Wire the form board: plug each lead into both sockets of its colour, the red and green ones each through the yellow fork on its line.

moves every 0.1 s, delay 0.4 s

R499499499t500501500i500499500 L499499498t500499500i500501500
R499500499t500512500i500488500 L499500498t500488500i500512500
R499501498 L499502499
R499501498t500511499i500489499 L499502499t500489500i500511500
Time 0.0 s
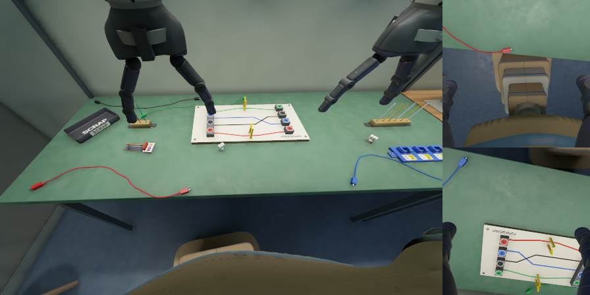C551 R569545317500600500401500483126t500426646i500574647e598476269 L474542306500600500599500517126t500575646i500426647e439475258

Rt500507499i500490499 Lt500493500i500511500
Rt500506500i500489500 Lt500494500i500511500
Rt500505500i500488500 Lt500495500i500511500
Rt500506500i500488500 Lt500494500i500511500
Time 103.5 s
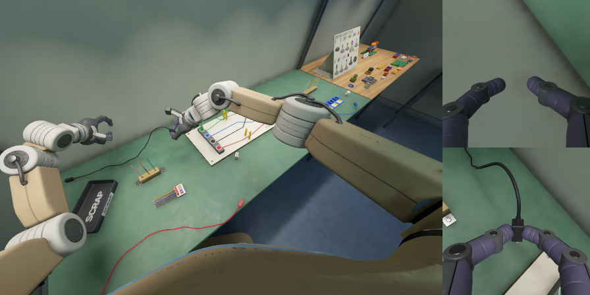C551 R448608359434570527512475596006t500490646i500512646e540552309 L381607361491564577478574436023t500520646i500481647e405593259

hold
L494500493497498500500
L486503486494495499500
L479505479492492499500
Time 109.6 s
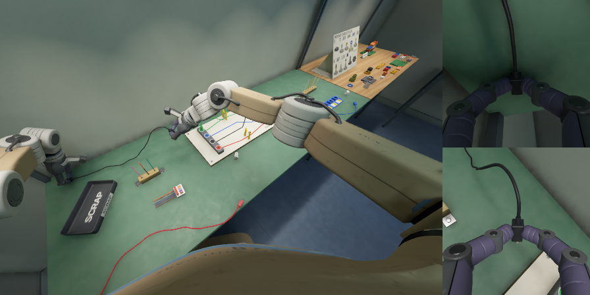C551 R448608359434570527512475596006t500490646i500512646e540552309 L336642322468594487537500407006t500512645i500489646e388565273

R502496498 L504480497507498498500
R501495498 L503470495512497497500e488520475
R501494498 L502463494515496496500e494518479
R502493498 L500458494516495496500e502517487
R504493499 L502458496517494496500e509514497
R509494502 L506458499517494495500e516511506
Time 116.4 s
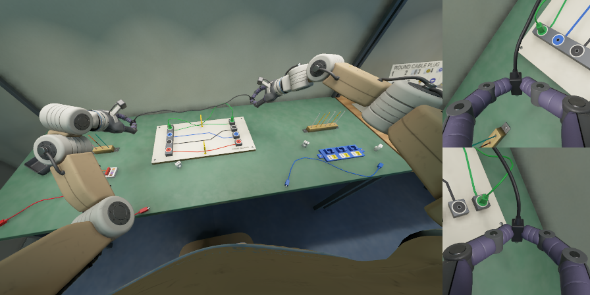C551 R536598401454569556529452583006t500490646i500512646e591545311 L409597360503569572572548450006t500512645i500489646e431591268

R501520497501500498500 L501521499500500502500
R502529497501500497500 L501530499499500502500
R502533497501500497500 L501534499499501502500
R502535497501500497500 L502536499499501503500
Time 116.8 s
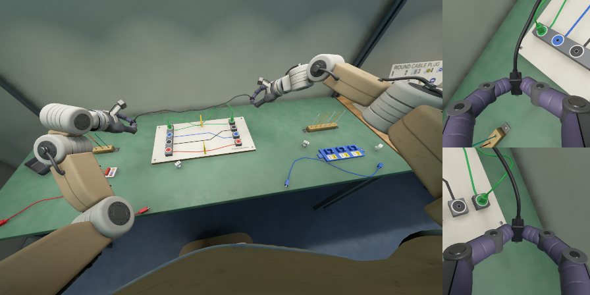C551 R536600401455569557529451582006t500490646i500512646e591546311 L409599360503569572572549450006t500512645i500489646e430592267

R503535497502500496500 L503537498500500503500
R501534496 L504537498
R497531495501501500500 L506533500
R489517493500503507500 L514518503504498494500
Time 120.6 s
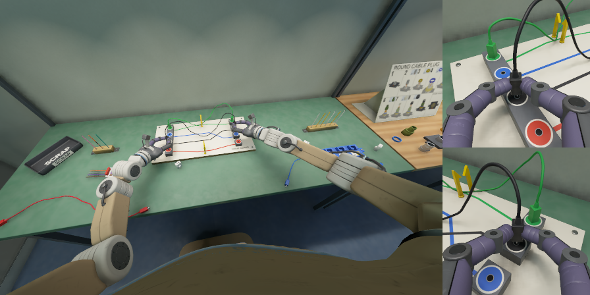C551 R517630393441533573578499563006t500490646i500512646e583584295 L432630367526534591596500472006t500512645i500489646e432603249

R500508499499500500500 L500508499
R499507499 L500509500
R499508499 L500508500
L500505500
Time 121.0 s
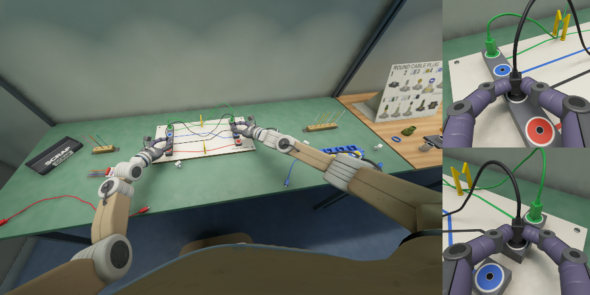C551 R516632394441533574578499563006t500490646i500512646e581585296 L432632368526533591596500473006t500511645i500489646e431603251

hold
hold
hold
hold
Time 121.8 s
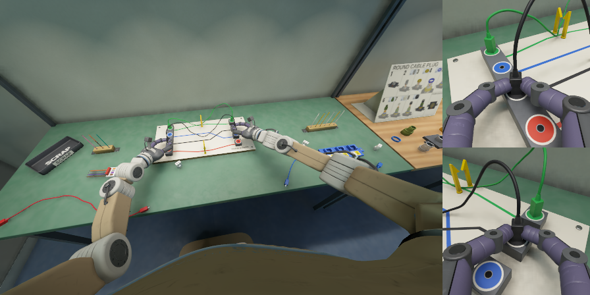C551 R516633395440533573578500563006t500489646i500512645e579585297 L432633368526532591596500472006t500512645i500489646e430602252

R500496498
Rt500523488i500464477
hold
L500497499
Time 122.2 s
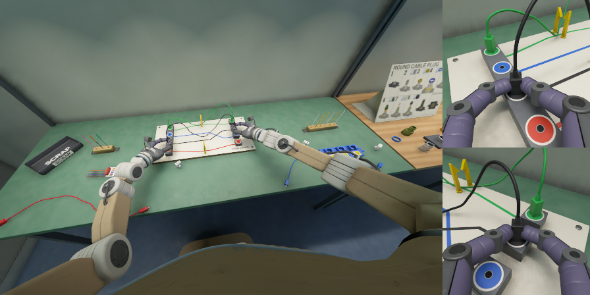C551 R516633394441534573578500563006t500489646i500512645e581585296 L432633367526534591596500473006t500512645i500489646e431602250

hold
R500497499
R500500499 L500499499
R500502498 L500501499
R500502498 L500502499
hold
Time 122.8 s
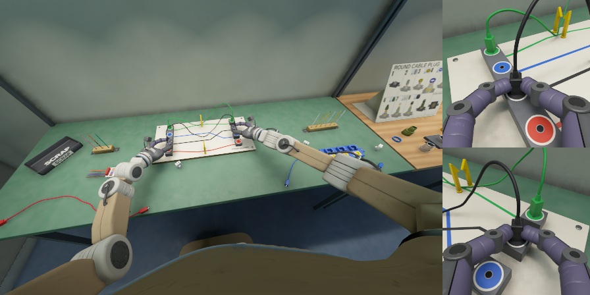C551 R517633393441534573578500563006t500489646i500512645e581585295 L433632367526534591596500473006t500512645i500489646e431603250

hold
Rt500512495i500480491 L500501499t500488495i500519491
R500500499t500501500i500499500 L500500499t500499500i500501500
Rt500498500i500502500 L500499499t500502500i500498500
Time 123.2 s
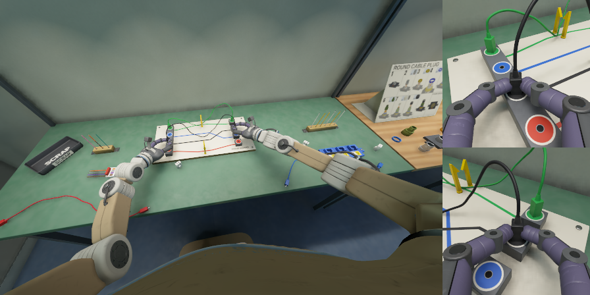C551 R516633394441533573578500563006t500489646i500512645e580585296 L433633368526533591596500473006t500512645i500489646e431602250

R500499498t500496500i500504500 L500498498499500500500t500504500i500496500
R502495495497500498500t500492499i500506500 L499495495497500500500t500506500i500494500
R506490491495500496500i500507500 L497490490494500501500t500506500i500494500
R510482487492500493500i500504501e527485504 L496482484490500503500i500496500
R512475484489500491500t500499500i500501500e529478507 L495476480487500504500
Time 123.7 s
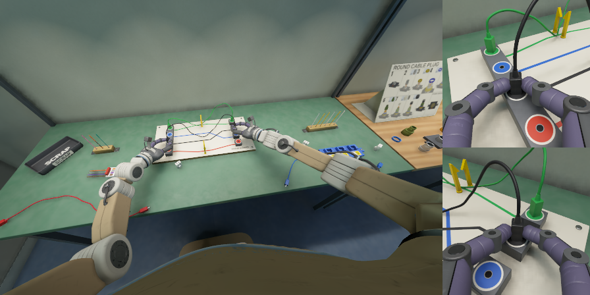C551 R516633394441533573578500563012t500486646i500515646e580585296 L432633367526534590596500473012t500514646i500486646e431602250

R512466483488499489500e525472510 L495466481485501505500
R510461485490498488500i500499500e517469513 L495461484486502506500
R507466489494497487500 L492466492489503510500
R504472493498495485500 L491473500493506513500
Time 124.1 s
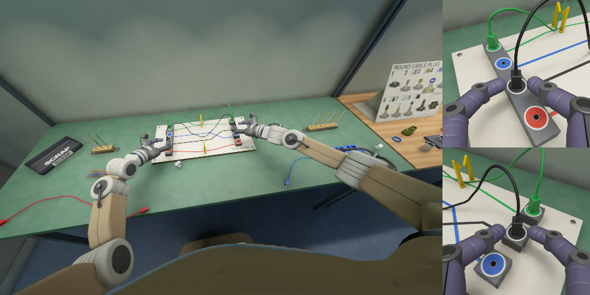C551 R520628389444545570578500563024t500480646i500520646e588582295 L431627362525545586596500473023t500520646i500481646e432603248

R500480497502494484500 L492481506496508515500
R497487500504493485500 L493487509499508515500
R496491500505493487500 L494491511500508514500
R496491500506493487500 L494492512501509514500
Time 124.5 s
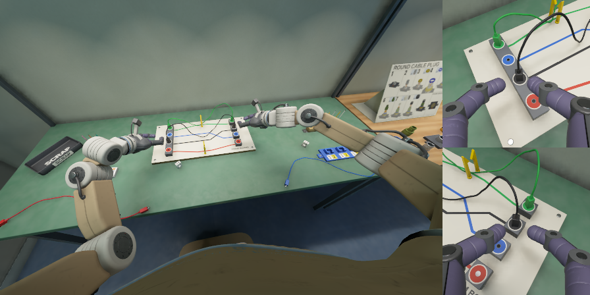C551 R524613384453563562574490566023t500480646i500520646e597568301 L428613357520563575594509467023t500520646i500481646e432599257

R496492500506493486500 L494493511501509515500
R495493500506493487500 L494494511501508514500
R496493501506493488500 L494494510501508513500
R497494501506493489500 L494494509501508512500
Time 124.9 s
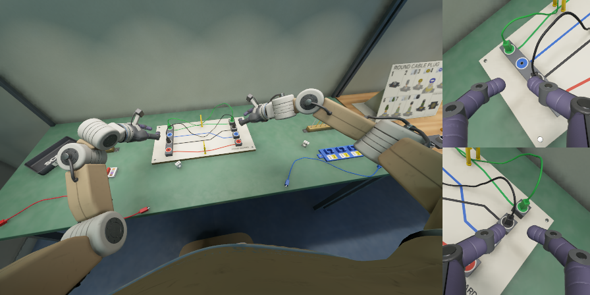C551 R523610384460567562564473571023t500480646i500520646e595564304 L426609362515567572586527457023t500520646i500481646e426596261

R498495500504495491500 L496495507501506510500
R498496499503497494500 L498496505501504507500
R499497499 L498496502
hold
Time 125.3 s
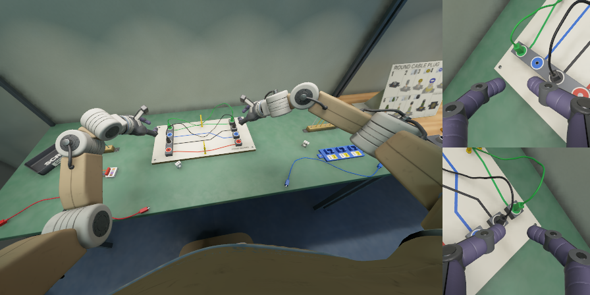C551 R522607385467569565547453574023t500480646i500520646e591560307 L423607367509569572571546447023t500520646i500481646e417591266

R500498498500500499500
hold
L500499498
hold
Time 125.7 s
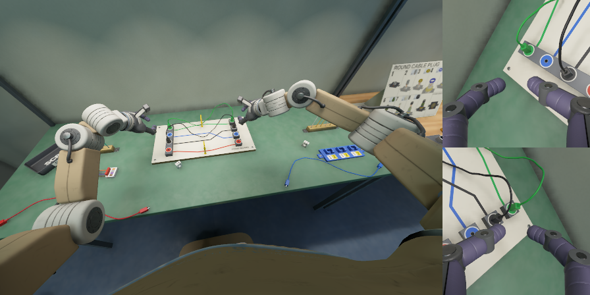C551 R522606385469569566543448574023t500480646i500520646e590560308 L422606369507569572566551445023t500520646i500481646e414590267

hold
R500497499 L500496499
R500493499e497501499 L500492499e501494501
R499486499e495500496 L500486498e504488500
R500480498e494496495 L500481498e506483499
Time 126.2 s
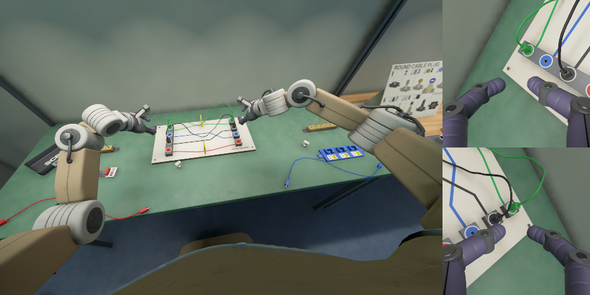C551 R522606385469569566542448574023t500480646i500520646e590559308 L422606369507569572566551445023t500520646i500481646e414590267

R500477498e494492496 L501476498e507480500
R500473499500500500500e493490497 L500472499e507478502
R500474499e493488497 L500474499e505478502
R500478498e495487498 L500478499e502479500
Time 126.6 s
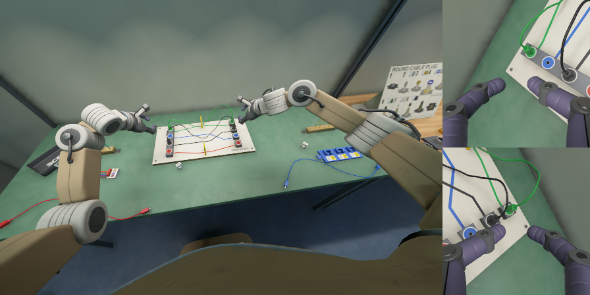C551 R521606385469569566542448574023t500480646i500520646e589564307 L422606369507569572566551445023t500520646i500481646e417590267

R499479499e495486498 L500479498e501480500
R499479499e494486498 L500478498e502480500
R500478498e495486498 L500478498e502479500
R500478498e495485498 L499478499e501479500
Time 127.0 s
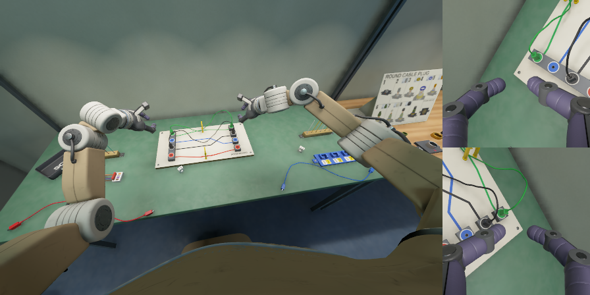C551 R521604386469569565542448574023t500480646i500520646e587568306 L422604370507569572566551445023t500520646i500481646e420590268

R500479498e495486498 L500480499e501480500
R499478499e494486498 L500479498e501480500
R499479499e494486498 L500479498e502480500
R500479498e494486498 L499479499e502479501
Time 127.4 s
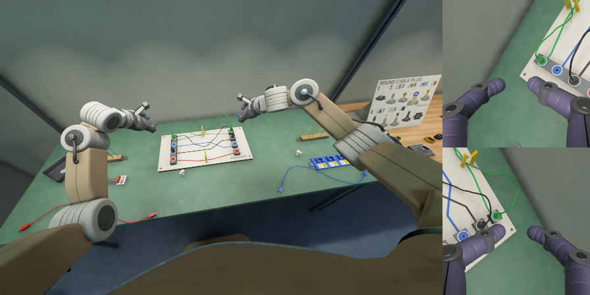C551 R521604386469569566542448574023t500480646i500520646e585571305 L422604370507569572566551445023t500520646i500481646e421592268

R500479498e494487497 L500479499e502479501
R500479498e493487497 L500479498e502479500
R500483499e493489496 L500482498e501481499
R500488498e493493495 L500487499e502484499
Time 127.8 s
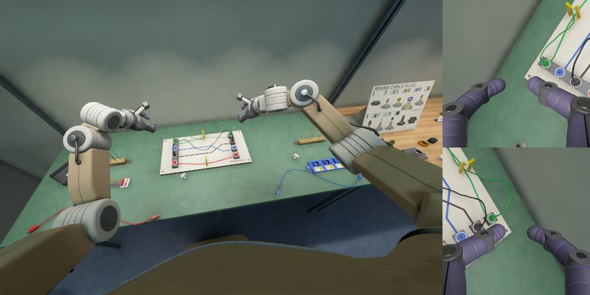C551 R521604386469569566542448574023t500480646i500520646e583573304 L422605370507569572566551445023t500520646i500481646e423592268

R500493498e493499496 Le502492499
Re495502498 L500498498
hold
hold
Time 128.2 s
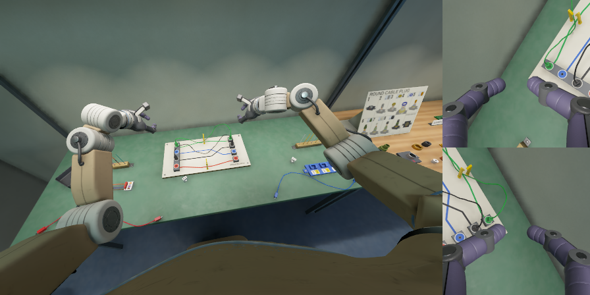C551 R521606386469569565542448574023t500480646i500520646e580577302 L422606370507569572566551445023t500520646i500481646e425592267

hold
B500498499
B501493498
R501498499 B502484496
B502475493
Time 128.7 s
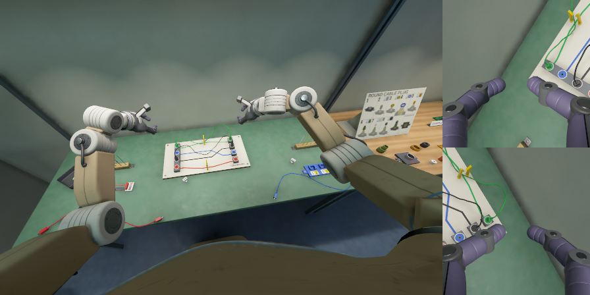C551 R521607386469569566542448574023t500480646i500520646e579579301 L422607370507569572566551445023t500520646i500481646e425592267

B503467489
B504459487
B504452486
B504446484
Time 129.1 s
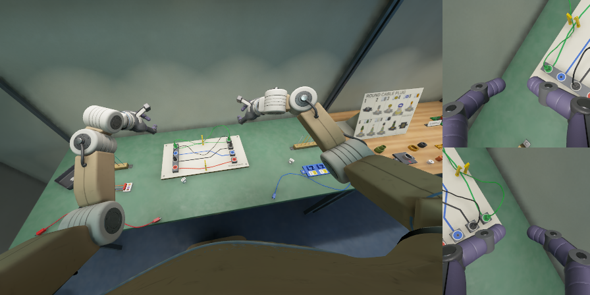C551 R522606387469569566542448574023t500480646i500520646e583579302 L422607371507569572566551445023t500520646i500481646e429592268

B505441482
B505437480
B505434479
B505433480
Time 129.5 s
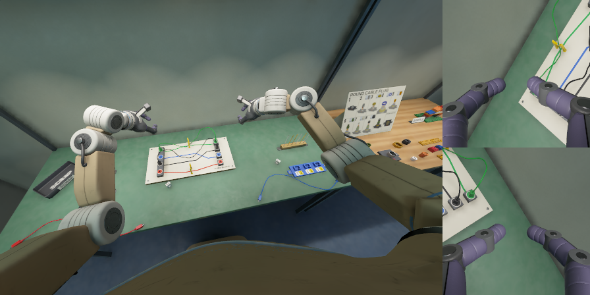C551 R522607387469569566542448574023t500480646i500520646e580579301 L422607370507569572566551445023t500520646i500481646e426592267

L499498498 B506431479
B506432479
B505435480
B505436480
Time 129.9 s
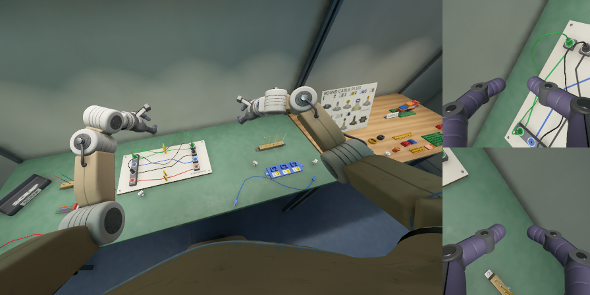C551 R521607386469569566542448574023t500480646i500520646e584579301 L422606370507569572566551445023t500520646i500481646e429592268

B505439481
B505445483
B504450485
B503458487
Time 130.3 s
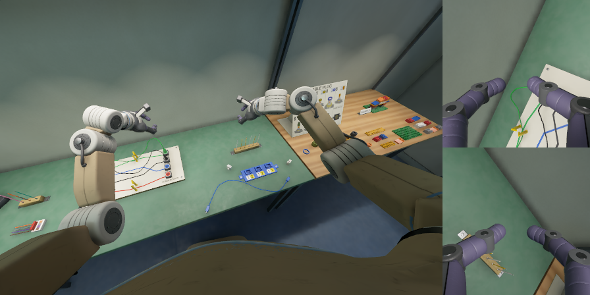C551 R521607386469569566542448574023t500480646i500520646e583579301 L422606370507569572566551445023t500520646i500481646e429592268

B503465490
B503473492
B502482494
B501491497
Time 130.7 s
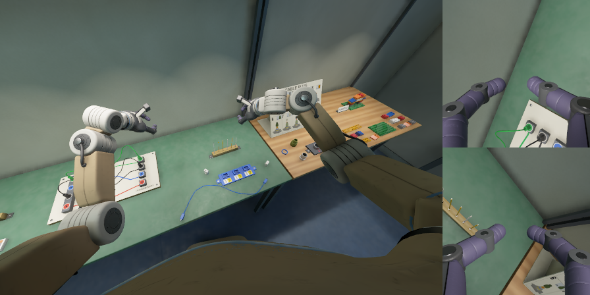C551 R521607386469569565542448574023t500480646i500520646e580579301 L421606370507569572566551445023t500520646i500481646e426592267

hold
hold
hold
hold
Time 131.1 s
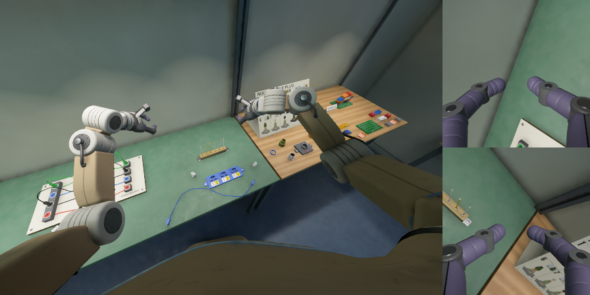C551 R520607386469569565542448574023t500480646i500520646e578579301 L421606370507569572566551445023t500520646i500481646e424592266

R502499498 L501499498
R502504493500497497500 L502504490497498501500
R503510487499494494500 L504510481494495501500
R505516482498492492500 L505516473492493502500
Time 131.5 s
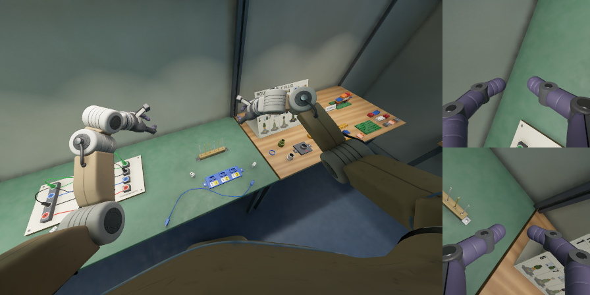C551 R521606386469569566542448574023t500480646i500520646e580579301 L422606370507569572566551445023t500520646i500481646e426592267

R507521478498490490500 L506521467489492502500
R508524475497488489500 L508525464487491502500
R508526474497487488500 L509527461486490503500
R508527474497487488500 L508527460486490503500
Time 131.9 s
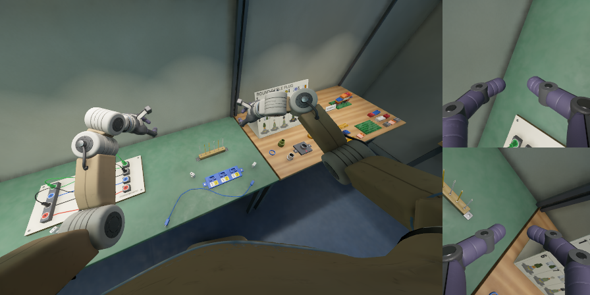C551 R522609384469571564537447576023t500480646i500520646e581579300 L423609366504572569567549445023t500520646i500481646e425594264

R508526474497487488500 L507527461486490502500
R508527473496487487500 L508527461486490502500
R509527473497487487500 L508527461486490503500
R509527473497487487500 L508527460486490503500
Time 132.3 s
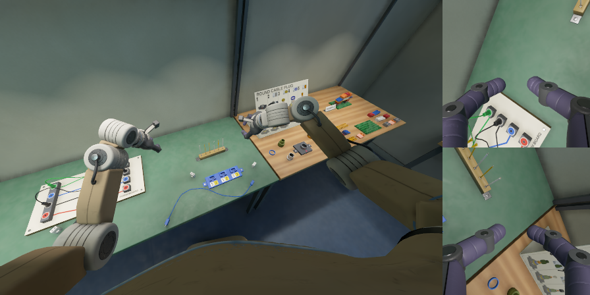C551 R525621374471578556514446583023t500480646i500520646e584582297 L426621351492584554573542446023t500520646i500481646e421599257

R508527473497487488500 L508527461486490502500
R508527473497487487500 L508528460485490502500
R508527474497487487500 L508528461485490503500
R508528473497487487500 L508528460486490503500
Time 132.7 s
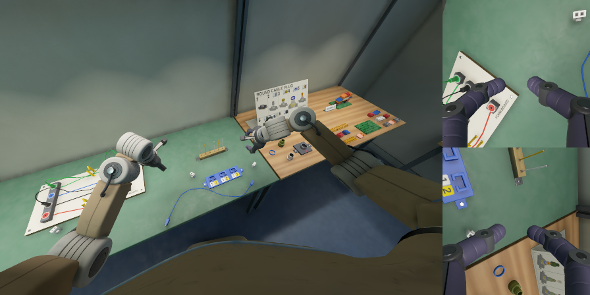C551 R530635361478586546483450585023t500480646i500520646e588584294 L429635331480593532580534451023t500520646i500481646e418601251

R508527473497487487500 L508527461486490502500
R507526474496488487500 L508528462486490502500
R506527476496488487500 L507528465486491502500
R505528479496489486500 L505528469485493499500
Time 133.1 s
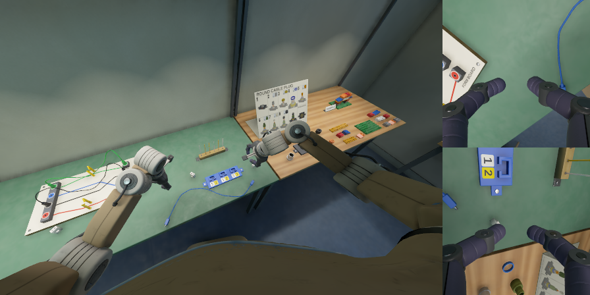C551 R534648349486591538457460581023t500480646i500520646e589587291 L433648313473596507586527457023t500520646i500481646e420603247

R504527484496492485500 L504527477486494496500
R500525490496495484500 L501525487486497494500
R498522495496497485500 L498522495487499492500
R497515498497499488500 L498516500491500492500
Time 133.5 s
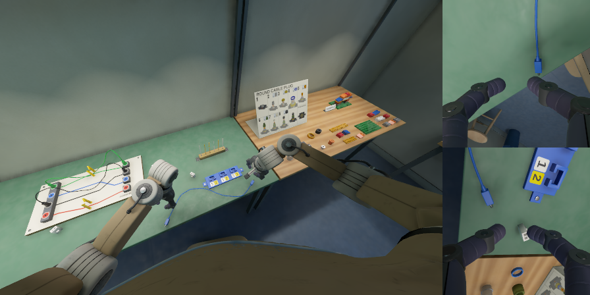C551 R537661339499595532436475573023t500480646i500520646e586589290 L436661297471594483591522464023t500520646i500481646e425605245

R498510499498500491500 L499511499494501494500
L500504499498501497500
R500499498500500499500
hold
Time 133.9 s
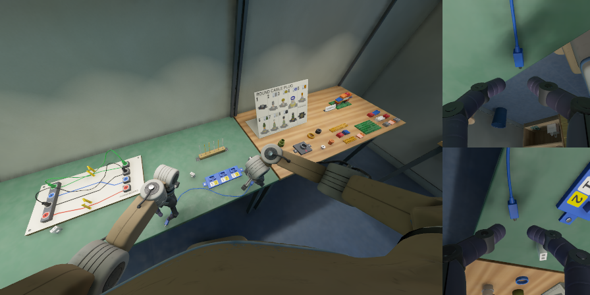C551 R538672335518595526427495569023t500480646i500520646e573590292 L436672292481591462594505466023t500520646i500481646e431602250

hold
R500503500500496500500 L499503499500497500500
R501507500500492500500 L498508498500495500500
R502510501500491500500 L498511498500494499500
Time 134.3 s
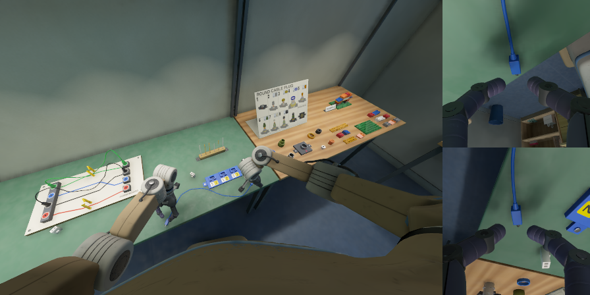C551 R538674335524594525427500569023t500480646i500520646e570590292 L437674292484590459594500465023t500520646i500481646e432602252

R503513502500491500500 L498513498500494499500
R502514501501494500500 L499514497500496500500
R501512501 L499512497
R501506500 L499506497
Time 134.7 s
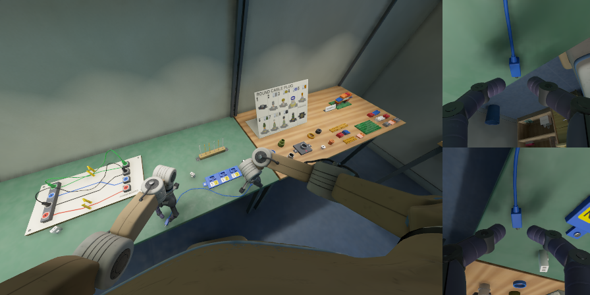C551 R538676335522594526423500564023t500480646i500520646e571590293 L436676292486590458595500468023t500520646i500481646e432601252

L500501498501500500500
hold
Lt500497500i500506499
Rt500499501 Lt500494498i500511497
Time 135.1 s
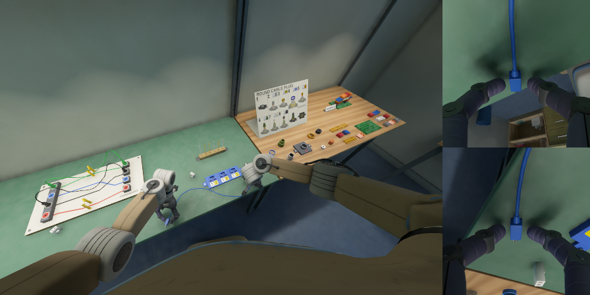C551 R539683337520594528418500557022t500480646i500519646e571590293 L436683291489590457597500474023t500520646i500481646e432600255

R500498498 L499498499t500493498i500512497
R500497498 L499496499t500502501i500496501
Lt500505502i500492503
R500497499 Lt500505502i500490503
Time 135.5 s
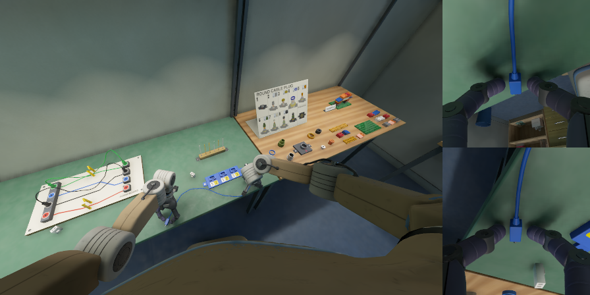C551 R539683337520594528418500557022t500480646i500519646e571590293 L436683291489590457597500474020t500519645i500482646e432600255

Li500496501
Lt500501500
Rt500503499i500498500 Lt500497500i500504500
Rt500506499i500496500 Lt500494500i500506500
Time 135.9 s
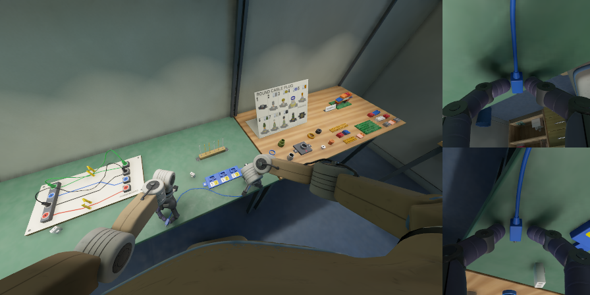C551 R539682336520594528418500557023t500480646i500520646e572590293 L436682291489590458597500474020t500519646i500483646e432600254

Rt500506500i500496500
Rt500505500i500496500 Lt500494500i500506500
Rt500504500i500496500 Lt500494500i500506500
Rt500505500i500496500 Lt500494500i500506500
Rt500502500i500495500 Lt500493497i500510496
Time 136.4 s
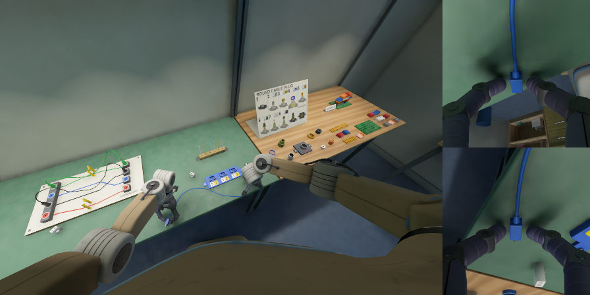C551 R539682337520594528418500558017t500483646i500517646e572590293 L436682291489590458597500474017t500517646i500484647e432600254

Rt500506497i500490496 Lt500484491i500524487
Rt500515492i500477488 Lt500476486i500535477
Rt500524486i500466479 Lt500476486i500536477
Lt500475486i500536477
